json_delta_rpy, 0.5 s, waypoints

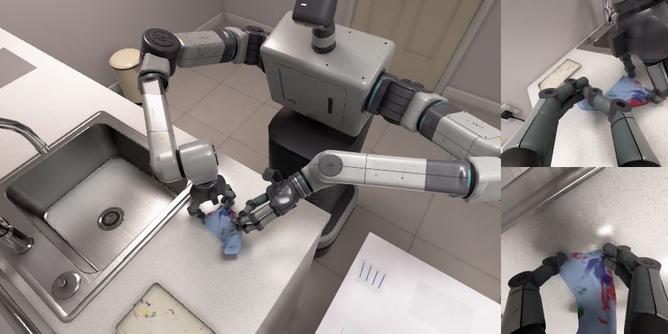R 606 -30 17, -4 -4 -100, -91 41 2, 54, tips 0 -36 145, 12 35 146, -12 36 146. L 629 86 109, 80 -48 -36, -60 -66 -45, 0, tips 0 2 145, 12 -2 147, -12 -6 147. Camera 870 324 760, -47 -38 -80, -59 81 -4

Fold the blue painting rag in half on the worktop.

{"right": {"position": {"x": 2.8, "y": -0.4, "z": 0.0}, "rotation": {"roll": -0.1, "pitch": 0.0, "yaw": 1.8}, "grip": 0.49, "thumb": {"thumb_x": 0.0, "thumb_y": -6.1, "thumb_z": -0.1}, "index": {"index_x": 0.0, "index_y": 1.8, "index_z": 0.0}, "middle": {"middle_x": 0.0, "middle_y": 2.7, "middle_z": -0.3}}, "left": {"position": {"x": 0.1, "y": -0.7, "z": 0.2}, "thumb": {"thumb_x": 0.0, "thumb_y": -10.5, "thumb_z": -6.2}, "index": {"index_x": 0.0, "index_y": 9.8, "index_z": -5.4}, "middle": {"middle_x": 0.0, "middle_y": 9.7, "middle_z": -4.5}}}
